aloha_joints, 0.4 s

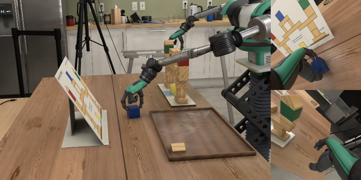R joints 70 124 -81 119 101 -35 -8, 330 -520 204, -1 0 -100, 100 0 -1, 56, tips 15 11 125, 24 82 126, 6 82 126, -10 40 66, -22 39 60. L joints 82 23 -100 58 51 -49 67, 682 152 53, 0 0 -100, -98 -19 0, 56, tips 15 -11 125, 24 -82 125, 6 -82 126, -10 -40 66, -22 -39 59. Torso joints 257. Base. Camera 816 1699 580, -9 -96 -28, -99 10 -2
[1.432, 0.399, -1.745, 1.012, 0.884, -0.859, 1.164, 0.58, 0.015, -0.011, 0.125, 0.024, -0.082, 0.125, 0.006, -0.082, 0.126, -0.010, -0.040, 0.066, -0.022, -0.039, 0.059, 1.220, 2.167, -1.420, 2.081, 1.771, -0.607, -0.135, 0.58, 0.015, 0.011, 0.125, 0.024, 0.082, 0.126, 0.006, 0.082, 0.126, -0.010, 0.040, 0.066, -0.022, 0.039, 0.060, 0.257, 0.000, 0.000, 0.000]

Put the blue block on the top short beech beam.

[1.414, 0.385, -1.743, 0.984, 0.875, -0.842, 1.165, 0.45, 0.015, -0.016, 0.125, 0.024, -0.076, 0.125, 0.006, -0.075, 0.126, -0.010, -0.040, 0.066, -0.022, -0.039, 0.059, 1.220, 2.166, -1.420, 2.081, 1.770, -0.607, -0.135, 0.58, 0.015, 0.011, 0.125, 0.024, 0.082, 0.126, 0.006, 0.082, 0.126, -0.010, 0.041, 0.065, -0.022, 0.039, 0.060, 0.257, 0.000, 0.000, 0.000]
